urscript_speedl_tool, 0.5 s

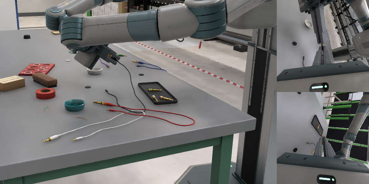R -103 271 1219, 75 37 -55, 24 -92 -30, 8. L -77 282 1191, 35 46 82, 55 -80 22, 7. Base. Camera 387, 0 32 95, 100 -1 0

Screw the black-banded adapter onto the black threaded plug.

speedl(in_tool([0.001, 0.000, 0.000, 0.04, 0.01, -1.85]), a=5) # right
rq_move(228) # right
speedl(in_tool([0.000, 0.000, 0.000, 0.00, 0.00, 0.00]), a=5) # left
rq_move(254) # left
set_base([0.000, 0.000, 0.000])
